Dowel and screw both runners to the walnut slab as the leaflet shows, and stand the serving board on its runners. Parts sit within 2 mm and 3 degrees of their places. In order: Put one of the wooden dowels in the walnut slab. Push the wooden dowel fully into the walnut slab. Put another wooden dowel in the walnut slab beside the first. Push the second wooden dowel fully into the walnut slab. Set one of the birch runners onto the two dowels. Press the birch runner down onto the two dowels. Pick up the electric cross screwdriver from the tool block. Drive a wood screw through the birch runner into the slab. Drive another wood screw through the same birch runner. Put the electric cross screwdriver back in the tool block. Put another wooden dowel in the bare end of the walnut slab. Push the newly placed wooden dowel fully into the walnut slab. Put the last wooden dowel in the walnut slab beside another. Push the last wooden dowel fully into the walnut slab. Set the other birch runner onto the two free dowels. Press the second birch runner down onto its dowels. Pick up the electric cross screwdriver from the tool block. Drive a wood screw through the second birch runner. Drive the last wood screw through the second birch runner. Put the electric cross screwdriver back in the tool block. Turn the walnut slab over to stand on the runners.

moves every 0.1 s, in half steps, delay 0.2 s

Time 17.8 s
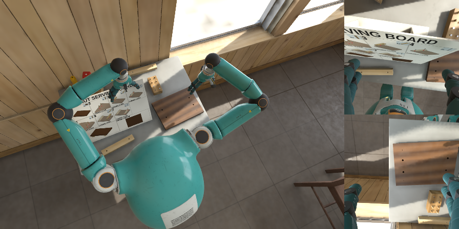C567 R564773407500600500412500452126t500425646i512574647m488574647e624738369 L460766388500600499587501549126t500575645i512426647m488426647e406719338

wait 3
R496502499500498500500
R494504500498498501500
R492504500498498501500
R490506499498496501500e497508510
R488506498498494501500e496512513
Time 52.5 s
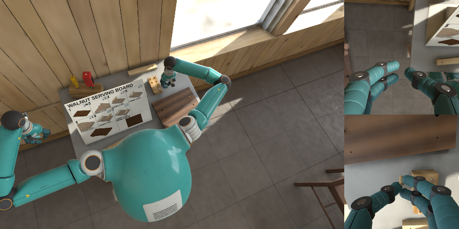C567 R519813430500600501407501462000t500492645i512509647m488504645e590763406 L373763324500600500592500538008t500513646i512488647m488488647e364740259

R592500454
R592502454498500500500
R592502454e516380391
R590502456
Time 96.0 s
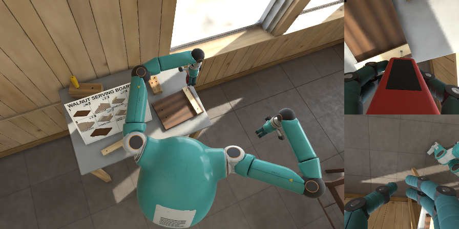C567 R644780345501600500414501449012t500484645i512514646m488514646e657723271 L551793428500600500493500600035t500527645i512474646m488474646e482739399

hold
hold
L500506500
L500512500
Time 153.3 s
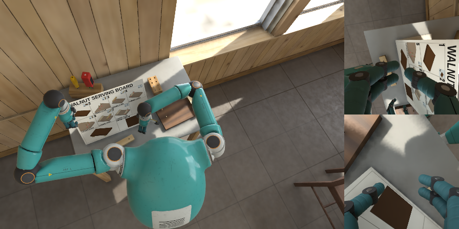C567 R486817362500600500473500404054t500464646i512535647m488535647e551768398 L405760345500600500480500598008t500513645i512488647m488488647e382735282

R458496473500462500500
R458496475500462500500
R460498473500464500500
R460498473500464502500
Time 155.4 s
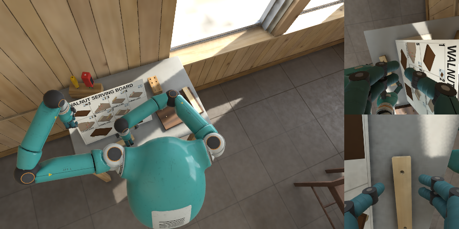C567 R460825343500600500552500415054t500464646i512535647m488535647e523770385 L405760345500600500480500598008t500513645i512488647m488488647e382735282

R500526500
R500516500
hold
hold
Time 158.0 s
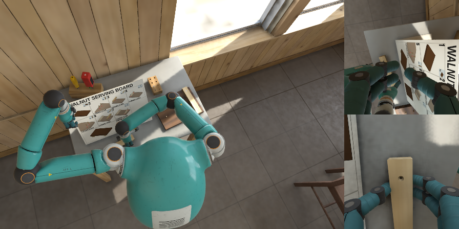C567 R460833343500600500552500415027t500477645i512522647m488522647e523775384 L405760345500600500480500598008t500513645i512488647m488488647e382735282

R518454507500512500500 L558500500500524500500e503482520
R529458510500522500500 L571500511498530500500e491490551
R539464513498530500500 L565500518500534500500
R545470517498534500500 L551502519500536498500
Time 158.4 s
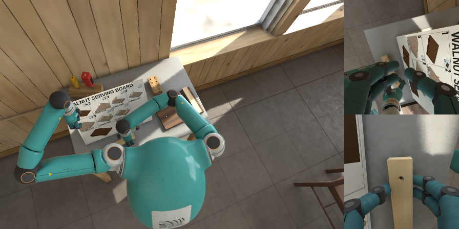C567 R462826344500600500549501413027t500477645i512522647m488522647e525770386 L412760345499600500491500600008t500513645i512488647m488488647e382733284

R549472517498536500500 L547500521500538498500
R551472517500536500500 L550500525500536500500
R551472517500536500500 L552500529500536500500
R551472517498536498500 L554500533500536500500e506508598
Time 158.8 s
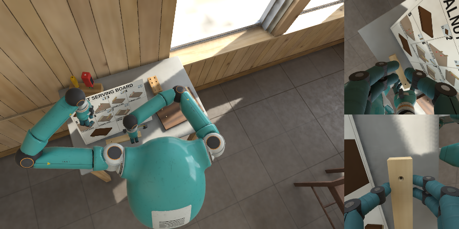C567 R471820347499600500530500404027t500477645i512522647m488522647e533768391 L424761348500600500515500599008t500513645i512488647m488488647e379734300

R549474517498536498500 L558500534500536498500
R549476517500534500500 L561498536500536498500
R547476517500534500500e547470517 L561500536498536500500e528498590
R547478517500536500500e549454515 L561500536500536500500e535484574
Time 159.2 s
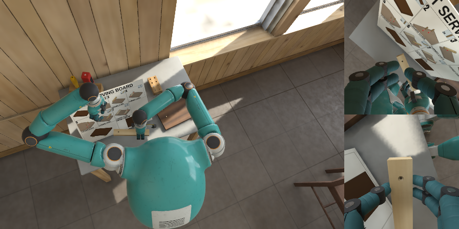C567 R483813351500600499499499400027t500477645i512522647m488522647e543766396 L437760356500600500545500589008t500513645i512488647m488488647e380736322

R547478515500536500500e549464513 L561500536500536500500e536476562
R547480515498536498500e551480511 L561500536500536500500e538474554
R553480519498536500500 L559500538502538500500e539474548
R559478520500534500500 L559500538502536498500e543476545
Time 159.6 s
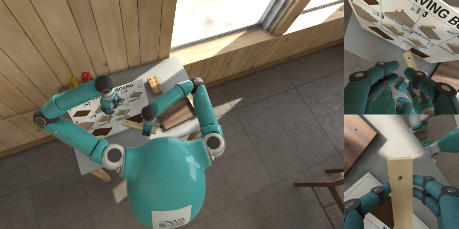C567 R494808355499600500472500404027t500477645i512522647m488522647e554759399 L451760364500600499568501573008t500513645i512488647m488488647e388733340

R561480520500534500500 L561500536500536498500e545478545
R559486520500536500500 L561500536500536500500e549476543
R553490519500536498500 L561500538502536500500e551484545
R547494517500536498500 L561500538502536500500e549486541
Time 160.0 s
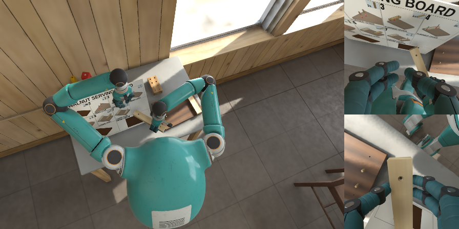C567 R507804359499600500447499415027t500477645i512522647m488522647e569756401 L464760373500600499586501551008t500513645i512488647m488488647e398728351

R539496515500536500500 L559498536500536498500e552482535
R533500516500536500500 L561498536500536498500e555488536
R517516521500534498500 L559502536502536500500e553500539
R500534528500532500500 L557504536502536500500e554492531
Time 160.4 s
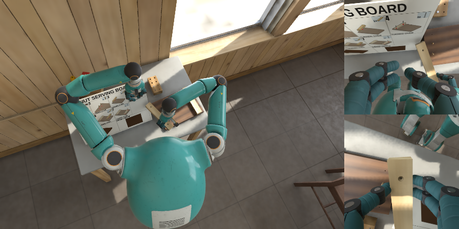C567 R517802363499600500425499433027t500477645i512522647m488522647e582754400 L477760381500600499597501526008t500513645i512488647m488488647e409724360

R480554533500522500500 L550508535500536500500e550490523
R466564534 L548508531500536498500e546498523
R471558522t500532484m500473488 L544514531502536498500e542510525
R487542511 L540518529502536500500
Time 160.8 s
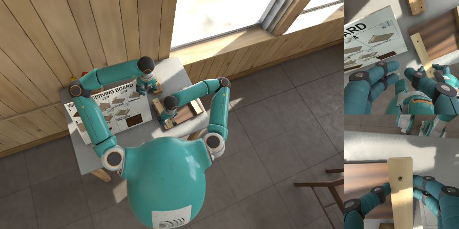C567 R518810369500600499412500452027t500477645i512522647m488522647e586759400 L490761389499600499600501498008t500513645i512488647m488488647e422722367

R496522504 L538522528502538500500
L536528526500538500500
L530538526500536500500
L524546526502536500500
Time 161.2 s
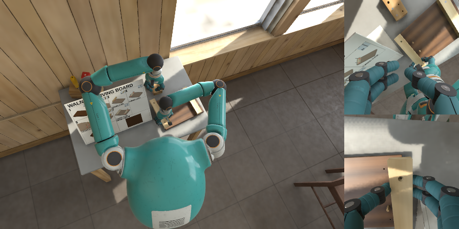C567 R514819372500600499412500453027t500477645i512522647m488522647e583765400 L499765396500600500595500470008t500513645i512488647m488488647e431725373

L518552525502536498500
L513556521500536498500
L507564518500536500500
L501568518502536500500
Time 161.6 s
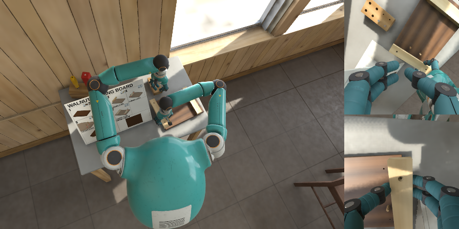C567 R514819372500600499412500452027t500477645i512522647m488522647e583765400 L505775402500600500583500444008t500513645i512488647m488488647e436732377

L499568516502536500500e495534508
L499568516500536500500
L501564514500534500500
L501562512500528500500
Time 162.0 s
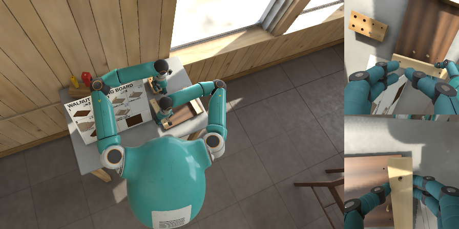C567 R514819372500600499412500452027t500477645i512522647m488522647e583765400 L505790406500600500565500424008t500513645i512488647m488488647e436741380

L500552506502518500500
L498542502
L500524500
L500508500
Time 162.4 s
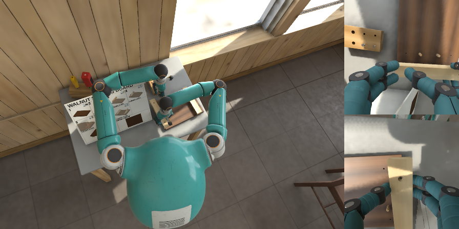C567 R514819372500600499412500452027t500477645i512522647m488522647e583765400 L505803408499600500547500412008t500513645i512488647m488488647e436748382

hold
hold
R519504509502500502500 L503516490500498500500
R537510518502500504500 L507536482
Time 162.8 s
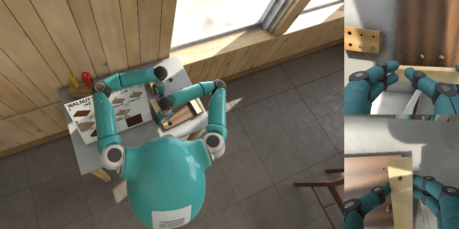C567 R514819372500600499412500452027t500477645i512522647m488522647e583765400 L505806408500600500547501412008t500513645i512488647m488488647e436750382

R541514517502502504500 L511546477498498498500
R531516514 L511546477498498498500
R517516509 L507538484500498500500
R506516504 L503530492
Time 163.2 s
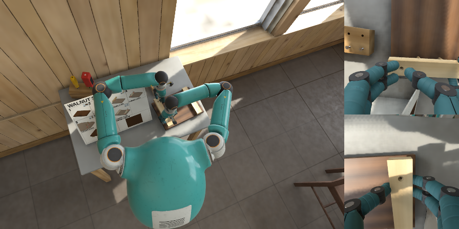C567 R521822376498600501412498453027t500477645i512522647m488522647e592766398 L507814404500600500548500412008t500513645i512488647m488488647e435754382

R500514500 L500524498
R500512500 L500522500
R500506500 L500514500
hold
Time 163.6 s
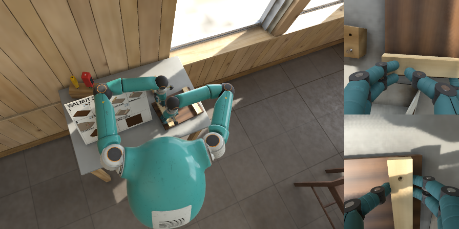C567 R522825377498600501412499453027t500477645i512522647m488522647e595768397 L508820403500600500549500413008t500513645i512488647m488488647e436758382

L500500500
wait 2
R500506500500498500500 L500504500
R500510500 L500510500
R500512500 L500512500
R500514500 L500514500
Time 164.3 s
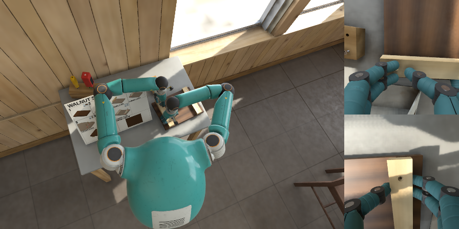C567 R522825377498600501412499453027t500477645i512522647m488522647e595768397 L508822403500600500549500413008t500513645i512488647m488488647e436759382

R500516500 L500516500
R500518500 L500518500
R502520500 L500522500
R502520500 L500524500
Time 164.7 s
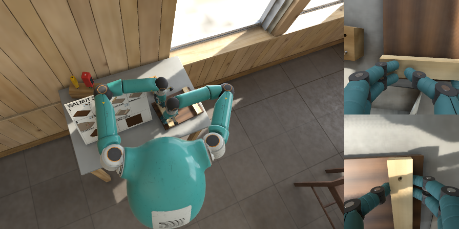C567 R522826377498600502412499452027t500477645i512521646m488521646e595769397 L508823403500600500549500413008t500513645i512488647m488488646e436760382

R502522500t500533484i500473489m500475489 L500526500
R502524500 L500528500
R502524500 L500530500
R502524500 L500532500m500501501
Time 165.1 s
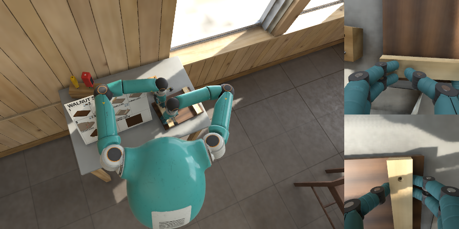C567 R522827377498600502412499452027t500477645i512521646m488521646e595770397 L508824402500600500549500413008t500513645i512488646m488488646e436760382

R502526500 L500534500t500499500i500502500m500501500
L500534500t500495499i500504499m500504499
R502526500 L500536500t500492497i500507498m500507498
Lt500490496i500509497m500508497
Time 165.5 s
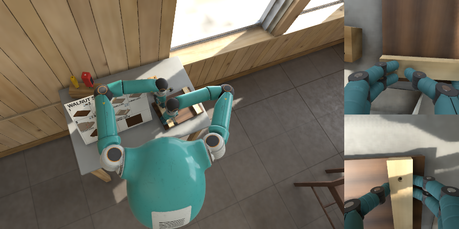C567 R522828377497600502412499452027t500477645i512521646m488521646e595770397 L508825402500600501549501413008t500513645i512488646m488488646e436761382

Lt500491497m500507498
Lt500496499m500503500
Lt500499501i500501501
Lt500501501i500500501m500500501
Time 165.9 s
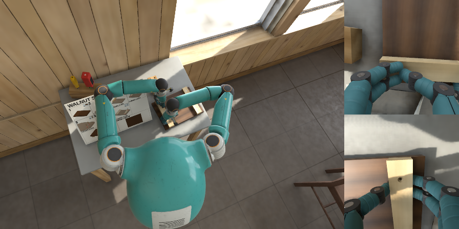C567 R522829377497600502412499452027t500477645i512521646m488521645e595770397 L508826403500600501549501413000t500505641i512494643m488494643e436761383

L498530498t500502502i500499502m500499502
L498532498t500503502i500498502m500498502
L498536498t500504502
L498538498t500504503m500497503
L498540498i500497503
Lt500502502i500498502m500498502
L498542498i500499502
hold
Lm500499502
Rt500526489i500480493m500481494 L498538498t500501502
R500514500498500500500t500509497i500493498m500493498 L500520498498500500500t500504503i500497503m500497503
R500506500500500500500t500499500i500501500m500501500 L500500498t500508504i500493503m500493504
R500504500t500498500i500502500m500502500 L500492500500498500500t500512505i500490504m500491504
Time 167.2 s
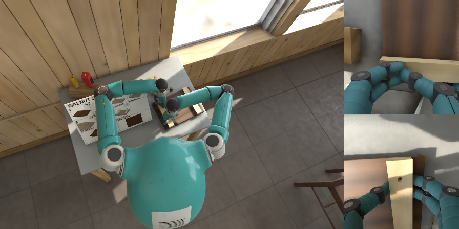C567 R522828377497600502412499452027t500476645i512521646m488521645e595771397 L508826403500600501549501413000t500504641i512495643m488494642e436762383

R500502500t500497500i500503500m500503500 L500486502t500511504i500491503m500491503
R500494500t500497500i500503500m500503500 L500480500t500507502
R500486500t500492500i500508500m500508500 L500476500t500502500
R500472500t500494501m500507501 L500474500m500499500
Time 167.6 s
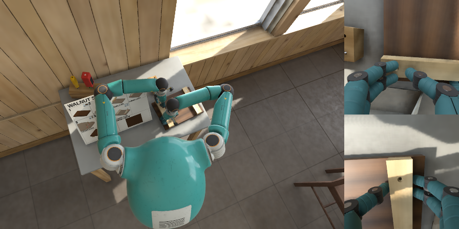C567 R522828377497600502412499452034t500473645i512524646m488524646e595771397 L508824403500600501549501413012t500515646i512486646m488486646e436760383

R500464500 L500476498
R500476500 L500486498e496484498
L500496500
Rm500501500
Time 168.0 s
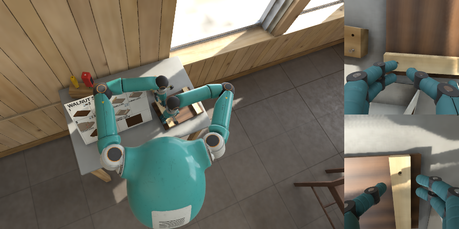C567 R522823377497600502412499452047t500467645i512531646m488531646e595767397 L508818403500600501549501413014t500516645i512485647m488485646e436757382

hold
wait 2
L500504500
hold
R500502498
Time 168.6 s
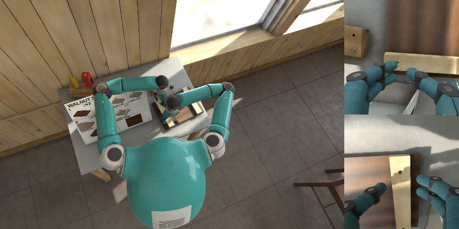C567 R522822377497600502412499452048t500467646i512532646m488532647e595766397 L508818403500600501549501413014t500516645i512485647m488485646e436756382

L498502500
R500502500
L500502500
R508494501t500492500i500509501m500509500 L499496508500496500500t500509500i500491500m500492500
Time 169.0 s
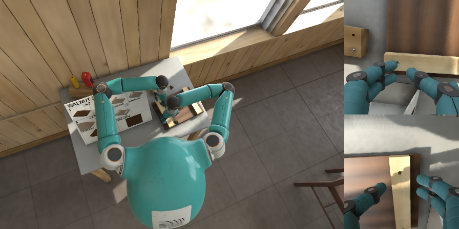C567 R522822376497600502412499452048t500467646i512532646m488532647e595766397 L508818403500600501549501413014t500516645i512485647m488485646e436756382

R522478505t500483500i500517501m500517500 L495484520500488500500t500517500i500483500m500483500
R541460509t500476500i500524500m500524500 L491470539500480500500t500524500i500476500m500476500
R559444514t500476500i500524500m500524500 L486458555500472498500t500523500i500477500m500477500
R569434517 L482452561500464498500t500515500
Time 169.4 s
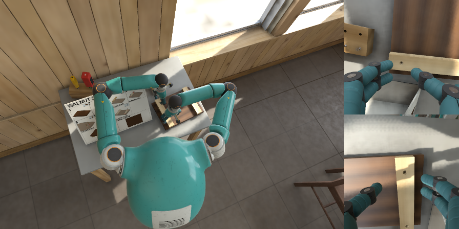C567 R525819377497600502412499452069t500456646i512543647m488543647e598765397 L507816406500600501555501416035t500527645i512475647m488475647e436755382

R571430517498500498500i500509499 L482450563500462500500
R573430515 L480452561500464500500
R575430517 L478452558500464500500
R579432515 L475456550500462500500m500499500
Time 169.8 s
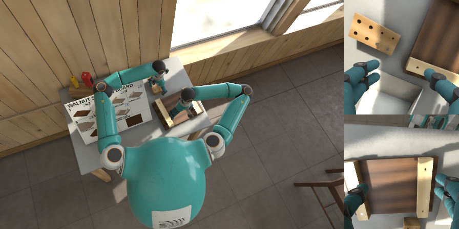C567 R540804381498600502412499452109t500436646i512562647m488562647e614755389 L503805419501600501575500434072t500545646i512456647m488456647e437751382

R583438511 L473458544500462500500
R586446504498502498500 L466460538500462500500
R590452498 L464460532500464500500
R596462494 L460464525500464500500
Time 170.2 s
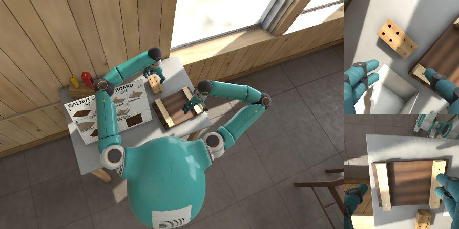C567 R559789384498600502412499452110t500436646i512563646m488563647e631745373 L497795430501600501591500458073t500546646i512456647m488455647e440746382

R599472487 L455466519500462500500
R601480481498500498500 L451468511500462500500
R601488475e521468366 L448472505500464500500
R598494473e510476373 L446474500500464500500
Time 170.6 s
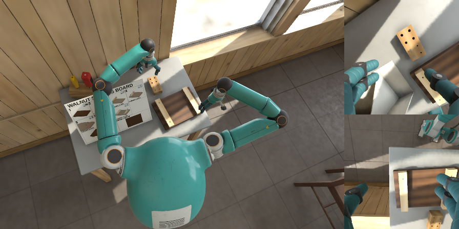C567 R580782382498600501412499453110t500436646i512563646m488563647e644737347 L487787435501600501599499486073t500546646i512456647m488455647e438742381

R596498474500500498500e500482384 L446476496500462500500
R583500477e494488408 L446476496500462500500
R559500482 L443478494498464500500
R535500490 L439478492498464500500
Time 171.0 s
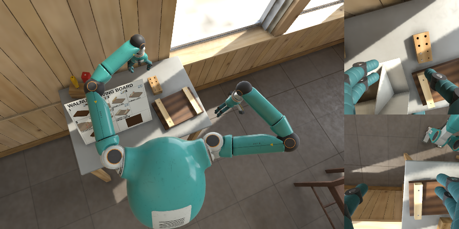C567 R599780377499600500412499453110t500436646i512563646m488563647e646731319 L477782435501600501599499511073t500546646i512456647m488455647e430739378

L435478492500462500500
R502500500500500498500 L431476491500462500500
L427476487498464500500
L427478485498464500500
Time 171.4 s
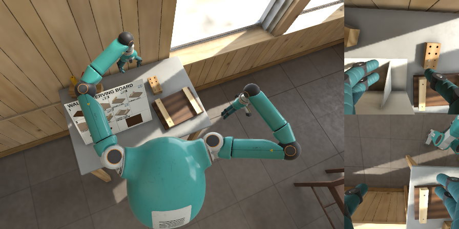C567 R608780374499600500412499452110t500436646i512563646m488563647e645731309 L462776433501600501591499542073t500546646i512456647m488455647e422736373

L427478485500462500500
L425480485500462500500
L427484485498464500500e466488470
L427488485498464500500
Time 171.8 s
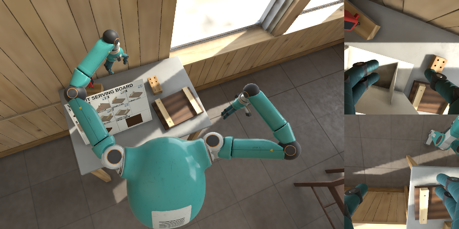C567 R608780374500600500412500452110t500436646i512563646m488563647e645731310 L448772430500600501578499563073t500546646i512456647m488455647e412734367

L427490485500462500500
L427494487500462500500
L427498487500464500500
L427502487498464500500
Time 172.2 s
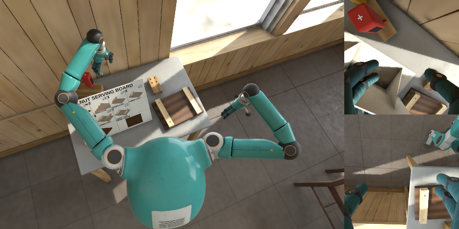C567 R608780374500600500412500452110t500436646i512563646m488563647e645731310 L431769427501600501556499583073t500546646i512456647m488455647e404733360

L429504487498462502500
L435508490500462502500
L441514492500464500500
L451524491500472500500
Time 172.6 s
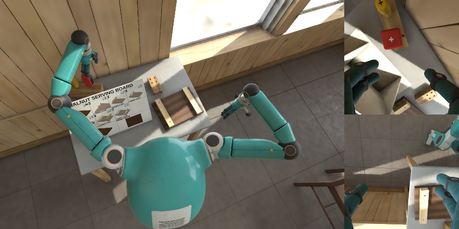C567 R608780374500600500412500452110t500436646i512563646m488563647e645731310 L413769423500600500527500596073t500546646i512456647m488455647e398733355

L466534494500484500500
L480540497500492500500
L492542499
L498534500
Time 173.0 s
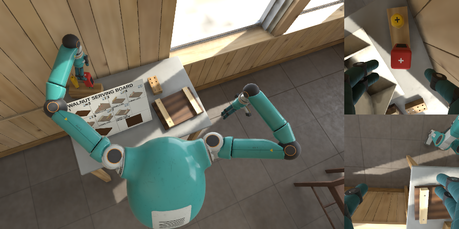C567 R608780374500600500412500452110t500436646i512563646m488563647e645731310 L404775422500600500509500600073t500546646i512456647m488455647e394736351

hold
L500502500
hold
hold
